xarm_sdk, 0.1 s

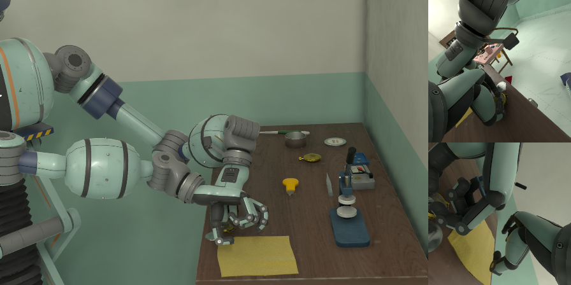R 707 219 44, 65 -12 -75, 53 78 33, 29, tips 16 17 107, 16 78 108, 6 43 74, -10 40 66. L 578 275 3, 1 -3 -100, -50 87 -4, 2, tips 18 -35 106, 18 -60 108, 7 -43 74, -10 -40 66. Camera 1538 -554 680, -71 61 -35, 66 75 -6
right.set_servo_cartesian([707.3, 219.0, 44.2, 156.2, 34.6, 131.4])
right.set_gripper_position(254)
right.move_thumb(16.3, 16.9, 107.0)
right.move_index(16.2, 77.7, 107.8)
right.move_middle(6.2, 43.4, 74.1)
right.move_ring(-9.8, 40.2, 66.0)
left.set_servo_cartesian([577.8, 274.6, 3.2, -178.0, -0.5, -150.0])
left.set_gripper_position(14)
left.move_thumb(17.8, -35.0, 106.3)
left.move_index(18.1, -59.7, 107.9)
left.move_middle(6.6, -43.4, 74.1)
left.move_ring(-9.8, -40.4, 65.8)

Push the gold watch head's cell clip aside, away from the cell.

right.set_servo_cartesian([707.9, 219.0, 43.6, 156.2, 34.6, 131.4])
right.set_gripper_position(257)
right.move_thumb(16.4, 16.8, 107.0)
right.move_index(16.2, 77.6, 107.8)
right.move_middle(6.2, 43.6, 74.0)
right.move_ring(-9.9, 40.2, 65.5)
left.set_servo_cartesian([578.3, 274.4, 0.3, -177.7, -0.5, -150.0])
left.set_gripper_position(16)
left.move_thumb(17.9, -36.0, 106.3)
left.move_index(17.7, -59.9, 108.8)
left.move_middle(6.6, -43.4, 74.2)
left.move_ring(-9.8, -40.4, 65.6)
